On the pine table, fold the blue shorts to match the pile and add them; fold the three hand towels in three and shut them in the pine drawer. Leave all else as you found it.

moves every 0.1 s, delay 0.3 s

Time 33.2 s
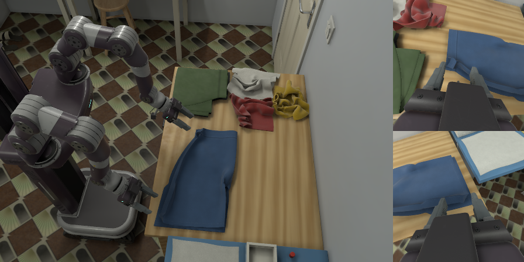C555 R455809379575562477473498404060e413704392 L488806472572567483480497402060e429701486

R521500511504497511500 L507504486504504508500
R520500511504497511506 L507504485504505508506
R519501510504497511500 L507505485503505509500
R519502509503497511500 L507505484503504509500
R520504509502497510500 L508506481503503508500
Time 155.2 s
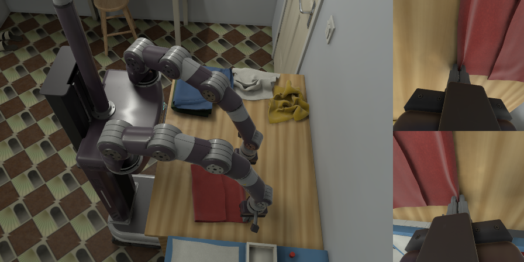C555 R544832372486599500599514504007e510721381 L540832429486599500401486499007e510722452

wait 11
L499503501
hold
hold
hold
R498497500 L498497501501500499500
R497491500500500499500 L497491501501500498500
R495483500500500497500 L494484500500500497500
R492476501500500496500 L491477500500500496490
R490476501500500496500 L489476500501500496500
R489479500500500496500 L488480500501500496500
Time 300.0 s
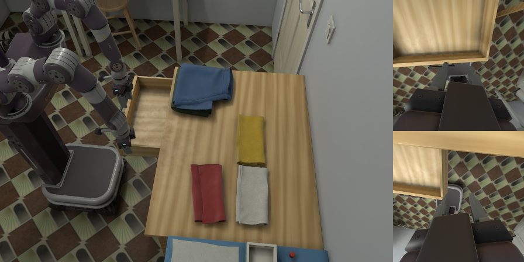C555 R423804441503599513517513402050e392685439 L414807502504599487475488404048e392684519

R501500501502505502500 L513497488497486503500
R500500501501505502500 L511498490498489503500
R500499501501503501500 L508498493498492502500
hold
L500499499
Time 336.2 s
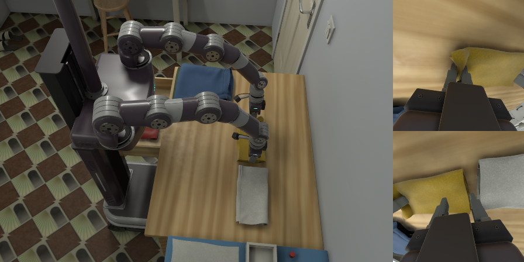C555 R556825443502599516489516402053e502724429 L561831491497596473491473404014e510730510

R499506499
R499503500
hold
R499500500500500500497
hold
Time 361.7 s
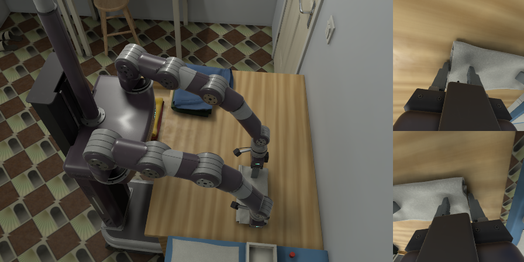C555 R551832372502599516490516402040e502725372 L556831424499599484491484402040e510727452

R498502503502500501493 L498502498498500500493
R499502503502500500500 L498502497497500500500
R499502503502500500493 L498502498497500501493
R499502503503500500500 L498502498497500501500
R498502503503500500493 L498502498497500501494
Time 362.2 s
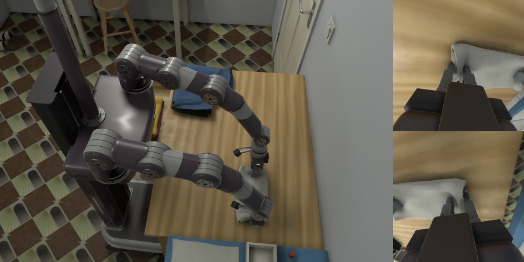C555 R551831373502598521491521403027e502726371 L556831423499598480490480402027e510727453

R498502503503500500500 L498502497497500500500
R498502502503500500491 L498502498497500500492
R498502502502500500492 L498502499498500500492
R498503501501500500493 L499502500499500501494
R498502501500500500493 L499502501500500500494
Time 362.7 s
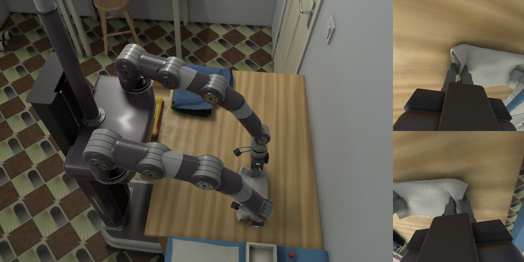C555 R552831374502596526491526404014e502727370 L556831421498597475490475404013e510728454

R498502501500500500494 L499502501500500500494
R498503501499500501494
R498503500499500501494
hold
R498502501500500500500
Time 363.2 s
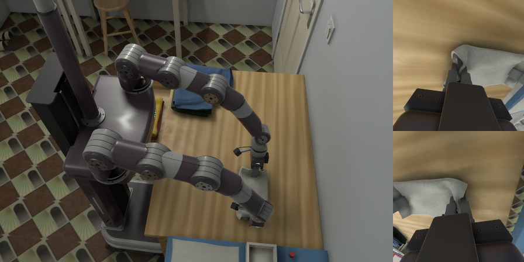C555 R552831374502596527491527404013e502727370 L556831421497596473491473404012e510728454

hold
hold
R498495501 L498495501
R498487501 L498487501
R497476502 L497476502
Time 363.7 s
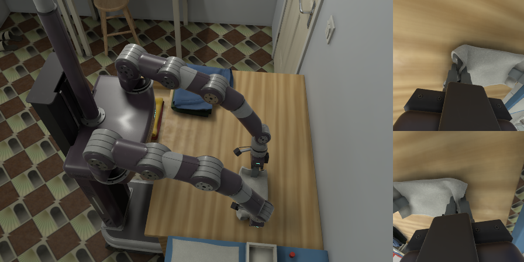C555 R552831374502596527491527404013e502727370 L556831421497596473491473404012e510728454

R495468503499500500500 L495468503
R492465506 L492465506
R488468509 L489468509
R484471512500501501500 L485471514
R480472516 L480473517
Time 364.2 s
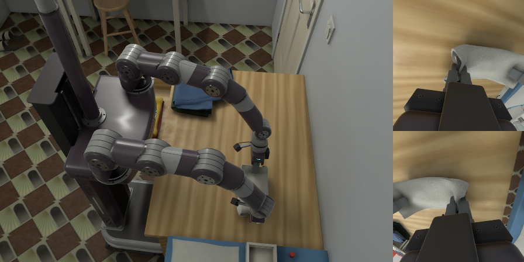C555 R550819376503596526491527404012e502712371 L554819422498596473491473404011e510713454

R475474520 L476475520
R472476522 L473477523
R471480523 L472480524
R472483523 L472484523501501501500
R472486522 L473487522
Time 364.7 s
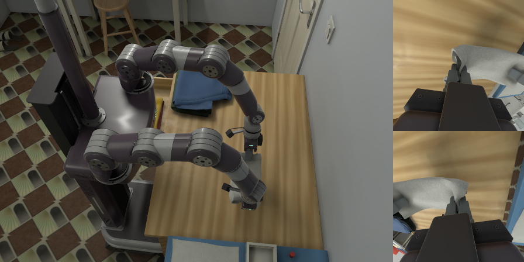C555 R539806384503596526490526404012e498693376 L544806431498596473491473404011e507694459

R473488521500501500500 L474489521
R472490521 L473490522
R472490521 L472491522
R471491522 L471492523501501500500
R470493522 L471493523
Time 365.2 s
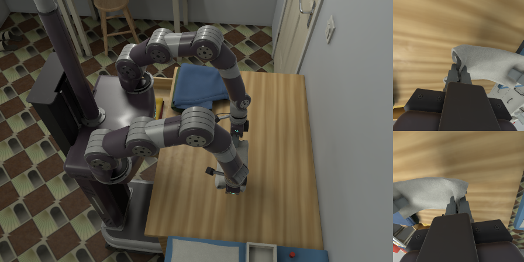C555 R526799396503596526489526404012e493681383 L531799442498596473490473404011e502682465

R470494522 L471494523
R470495522500501501500 L471495522500501501500
R475497518 L476497519
R482499513 L482499514
R490500506 L490500507
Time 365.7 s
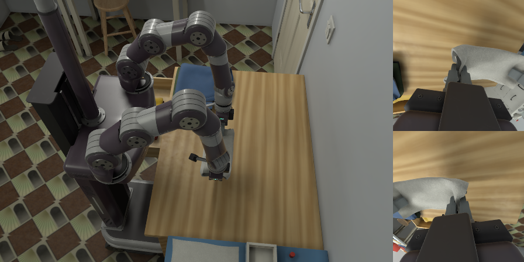C555 R511796408503597526489526404012e488674391 L516796454497596473489473404011e496675473

L496500502
R499499499
hold
L499499500
hold
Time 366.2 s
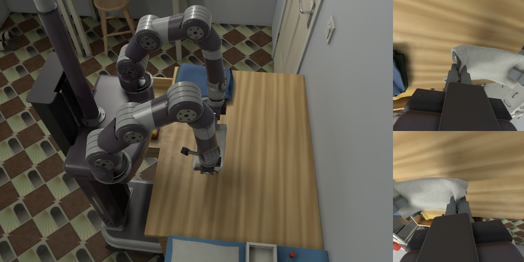C555 R506796411502596526488526404012e486673394 L512796458497596473489473404011e494674475

B496503500
B490507500
B482512501
B475517501
B468523501
B461527501
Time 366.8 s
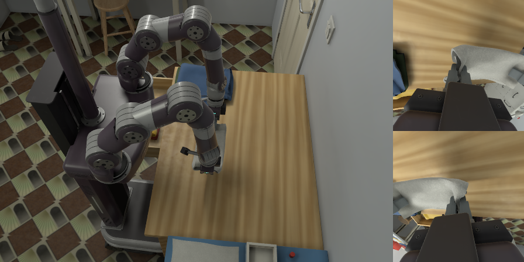C555 R505796413502596527488527404012e483673397 L510796459496596474489473404011e490674478

B456531502
B451534502
B447537502
B444538502
B442540503
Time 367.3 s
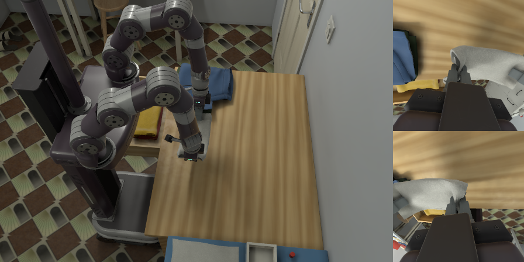C555 R487795429502596526489527404012e464673415 L492795476497596473489473404011e471674496

B440541503
B440542502
B441541502
B443539502
B446537502
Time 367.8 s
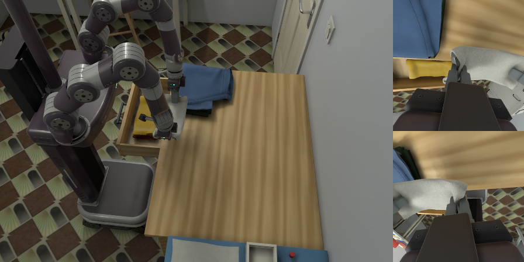C555 R459795454502596526490526404012e436673440 L464795501497596473490473404011e443674521

B450535502
B455532502
B459528502
B466524502
B473519501
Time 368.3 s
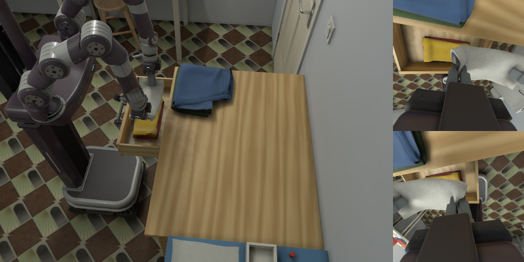C555 R433795478502596526490526404012e412673462 L437795524497596473491473404011e417674543

B480514501
B487509500
hold
hold
hold
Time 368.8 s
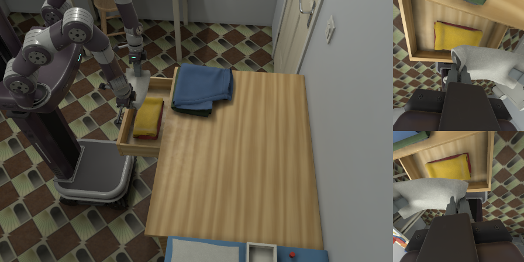C555 R419795490502596526491526404012e399673473 L423795537498596473491473404011e405674554

hold
hold
R500503502 L500503502
R504509504 L505508503
R510516505 L510516505
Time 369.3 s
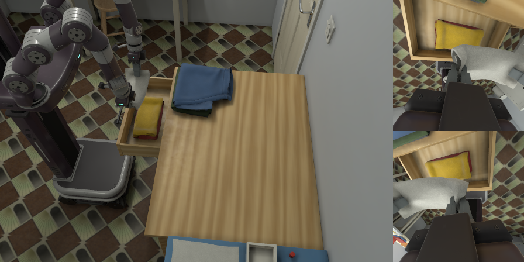C555 R419796490502596526491527404012e399673473 L423796537497596473491473404011e405674554

R514520506 L513521506
R514523506 L513523507
R512523506 L512523507
R509523505 L510523506
R507524504 L508523504
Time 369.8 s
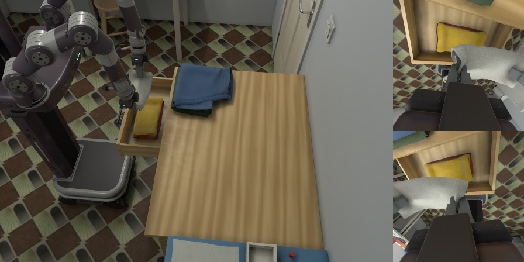C555 R423803493501596526491526404012e405682475 L428803539497596473491473404011e411682556

R505525503501500499500 L505524503
R503525501 L503525502
R502525500 L501525501
R500525500 L499525500
R499525500 L498526500
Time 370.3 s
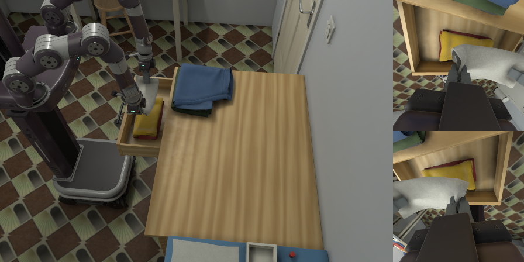C555 R428817495501596527491527404012e410695477 L432816541497596473491473404011e416696557

R499526499 L498526500
R499527499 L499526500
R499527499 L499526500
R499527499 L500526500
R500526499 L500526501
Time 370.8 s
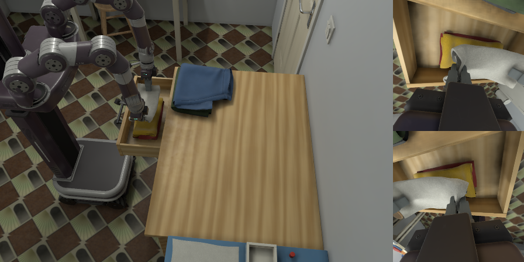C555 R428831496501596527491527404012e412709477 L433831541497596473491473404011e418709557

R501526499 L501526500
R502525499 L502525500
R503520499 L503520500
R502514499 L502513500
R501506499 L501506500
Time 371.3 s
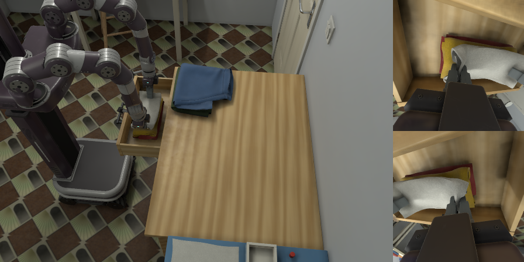C555 R429845495501596527491527404012e413723477 L433845541497596473491473404011e419724557

hold
R499499500
hold
hold
hold
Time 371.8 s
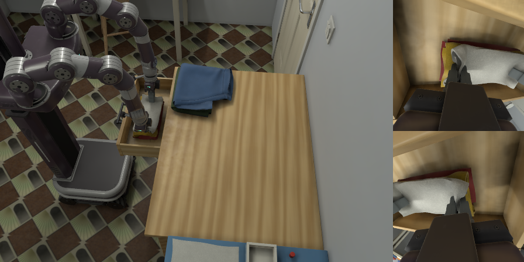C555 R430850495502596527491527404012e413727477 L434850542498596473491473404011e419728557

R498499499 L498499500
hold
R498500499
R498500499
hold
hold
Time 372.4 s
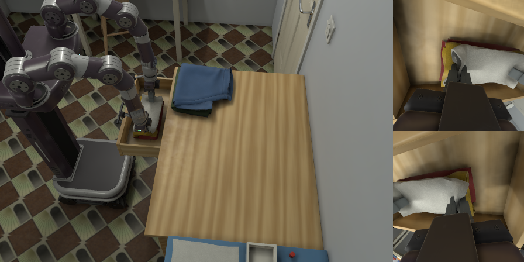C555 R430850495502596527491527404012e413727477 L434850542498596473491473404011e419728557

R499501500 L499501499
R499503500499501499500 L499503499501501500500
R498504499 L499504500
R499503499 L498504500
R499502500
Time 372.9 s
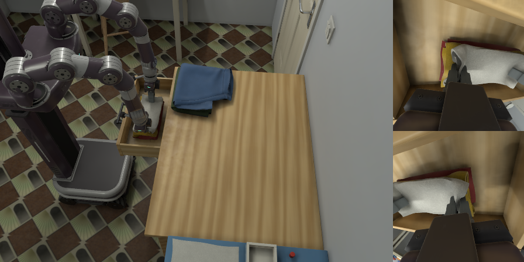C555 R430851495502596527491527404012e412728477 L434851541497596474491474404011e419728557

hold
hold
hold
R498498498497500500510 L499498502502500500510
R498497495494500501528 L499497504506500499528
R498493493490499501500 L500493507510500499500
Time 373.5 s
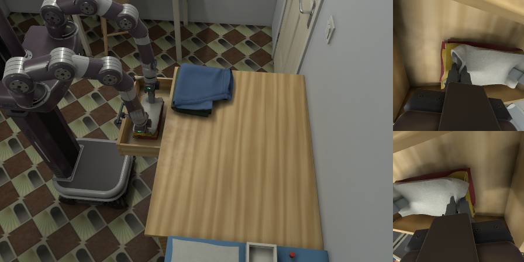C555 R430852495503596526490526404012e412729478 L434852541497596474490474404011e419729557

R498489490488499501513 L500489509512500499513
R498486491489500501500 L500486508511499498500
R497485494491500501500 L499485505509500498500
R497484496493500500500 L499484503507500499500
R498485497495500500500 L498485502505500500500
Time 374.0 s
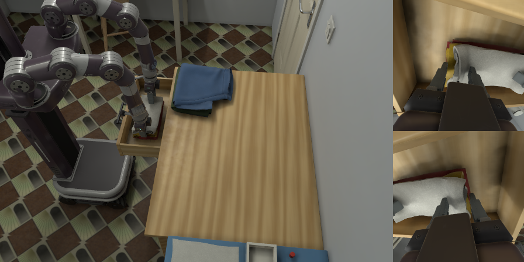C555 R430849492501599512491512401052e414723483 L434849545499599487491487401052e421723553

R498488498 L497488501
R498493499 L497493500
hold
hold
hold
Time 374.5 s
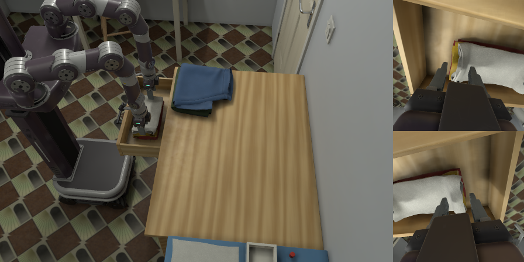C555 R429842491501600504491504401052e414717485 L435842546500600496491496401052e423716550

hold
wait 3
R498492499 L497492500501500500497
R497484499 L496483500501500500490
R495475498 L493474501502500500500
R493471497 L489472501502500499493
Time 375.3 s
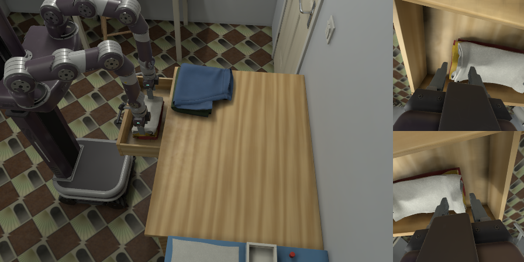C555 R429841491501600504491504401052e414716485 L434841546500600497491497400051e423715549

R493473495 L488478501502500498500
R493479494499500501500 L485488501501500497500
R494482494 L483493502500500497500
R494482492 L480494502500500496493
R494481489499500500500 L476495503500500495500
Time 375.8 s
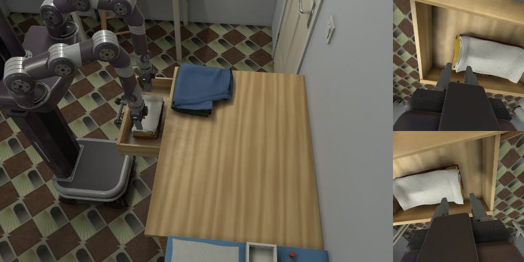C555 R427828489501600503491503401052e412703484 L430830547503600500491500400035e418704548

R493481487498500500500 L472495503500500495500
R494486490 L476497502500500497500
R496493495 L487499501
R499499498 L496500500500500500500
hold
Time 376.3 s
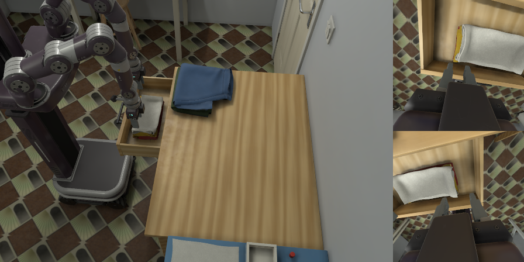C555 R425819484501600501491501400052e410694481 L420828548511599499491500400028e398703551

hold
hold
Le503500500
R499499500 Le507499500
Le514498499
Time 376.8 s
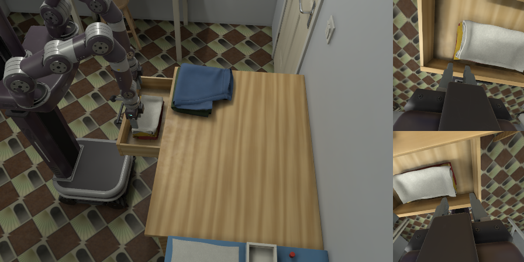C555 R425819484500600501490501400052e410693481 L419828548511599499491500400028e397703551

L499500500499500500492e522497498
R497492493 L488499501499500497500
R493481484499500500500 L472498502499500494494
R489474478e492476485 L462500503499500491500e524497495
R488474476 L460506503498501489495
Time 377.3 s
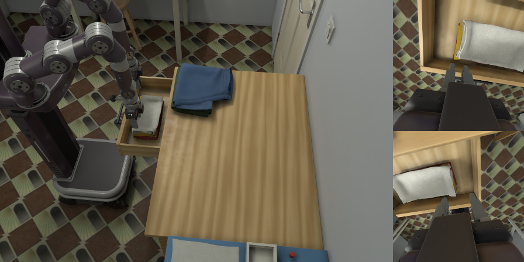C555 R425818483500600501491501400052e410692480 L418828548512599499491500400020e393703551

R492476476 L462516492493501487500
R490480476e494489488 L465524494494500488500e506540494
R489481477e491481482 L478523502498500490500e503541497
R489484480e494491489 L488525502499500492493e505541497
R491488483e493489485 L497529501500500494500e503540497
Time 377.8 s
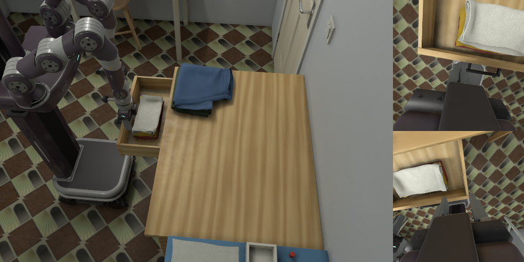C555 R420806471500600500491500400052e406680470 L400833550529596497491500400007e398711549

R493490484 L501533500500500495500
R495494487500500501500 L504530499500500496500
R496496492 L504522499
R497498496 L502513500500500499500
hold
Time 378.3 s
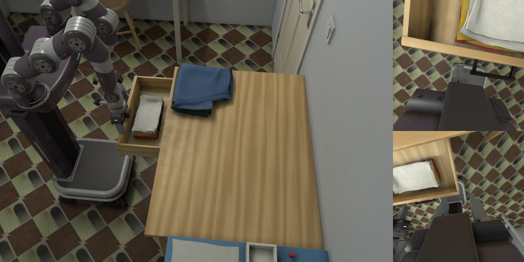C555 R415800462500600500491500400052e402674463 L399849550539592497491500400000e398731548

hold
R499499500 L500499500
hold
hold
L501500500
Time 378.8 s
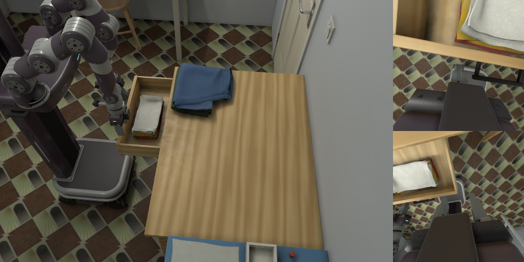C555 R415800461500600500491500400052e402674462 L399852550540592497491500400000e398735548

hold
hold
hold
L502499500499500499500
L506499500499500497500
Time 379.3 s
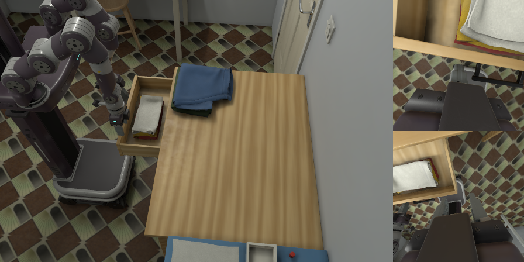C555 R415800461500600500491500400052e402674462 L400853550540592497491500400000e398735548

L512499499499501496500
L515499499499501496500
L517499499500500495500
L520499498500500494500
L520499498499500495500
L520499498499500495500
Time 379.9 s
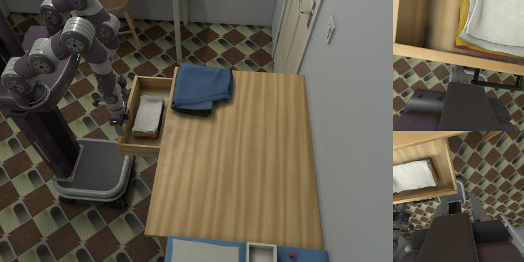C555 R415800461500600500491500400052e402674462 L405853550545589495490499401000e398735549

L520500498500500495500
L520500498500500495500
L519499498499500495500
L520499498499500494500
L520499498500500494500
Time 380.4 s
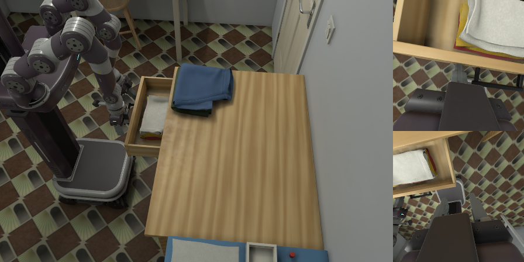C555 R415800461500600500491500400052e402674462 L414853549552585495490500401000e399737550

L520499498500500495500
L519499498499500495500
L519499498499500495500
L519499498500500495500
L519499498500500495500
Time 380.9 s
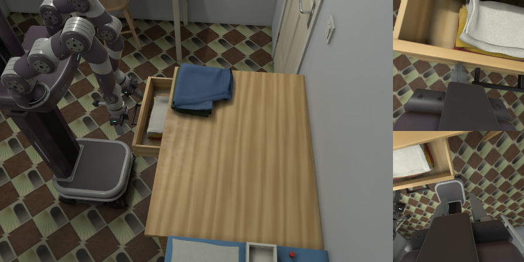C555 R415800461500600500491500400052e402674462 L424853548559581494490500401000e400739550

L519499498499500495500
L519499498499500495500
L518499498500500495500
L518499498500500495500
L518499498499500495500
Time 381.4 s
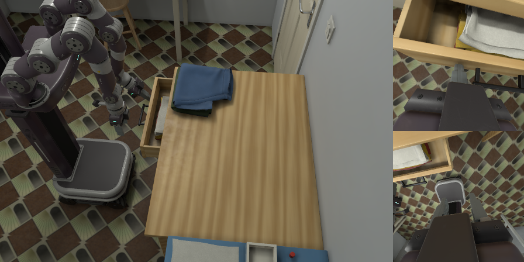C555 R415800461500600500491500400052e402674462 L434853547565576493490499401000e401741550

L519499498499500495500
L518499498500500495500
L518499498500500495500
L518499498500500495500
L518499498499500495500
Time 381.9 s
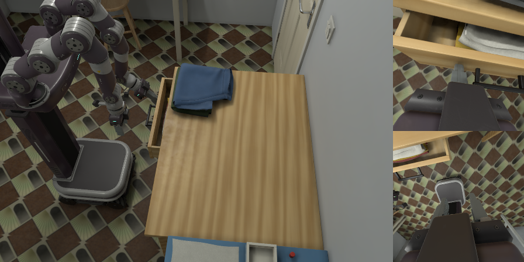C555 R415800461500600500491500400052e402674462 L443853546571570492490499401000e402745550

L518499498499500495500
L518499498500500496500
L518499498500500496500
L517499498499500495500
L513499499499500496500
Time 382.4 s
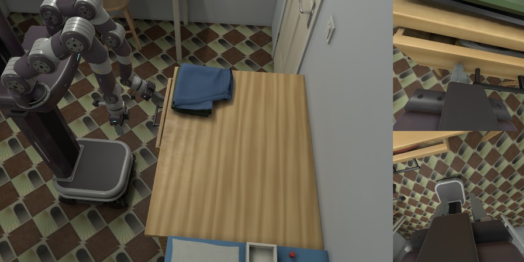C555 R415800461500600500491500400052e402674462 L453853545577563492490499400000e402749550

L509499499500500497500
L505499500
hold
hold
hold
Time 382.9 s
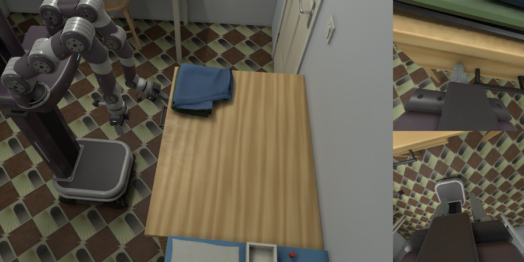C555 R415800461500600500491500400052e402674462 L460853544581558492490500400000e402752550

L501499500
hold
L503500500
L504500500
L504500500
L504500500
L504500500
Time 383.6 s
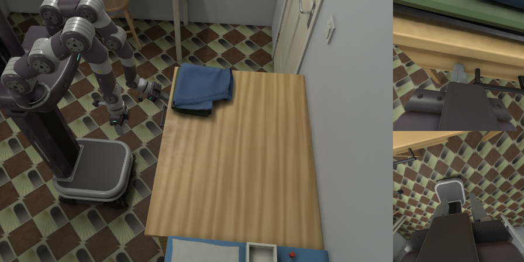C555 R415800461500600500491500400052e402674462 L461853544581558492490500400000e402752550

L504500500
L504500500
L504500500
L504500500
L505499499
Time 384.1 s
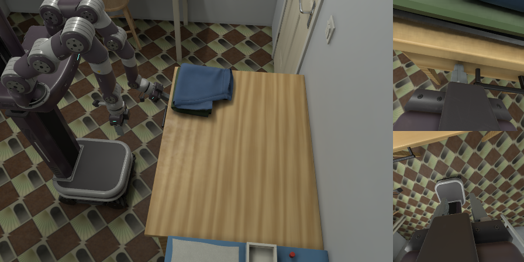C555 R415800461500600500491500400052e402674462 L463854544581558492490500400000e403753551

L507499499
L500500500
hold
hold
L500499500
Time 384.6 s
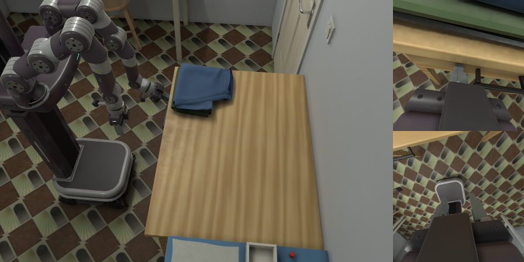C555 R415800461500600500491500400052e402674462 L463854544581559492490500400000e403753550

hold
hold
L499498500500500500510
L493497501500500500506
L484495502500500501508
L472493503501499503500
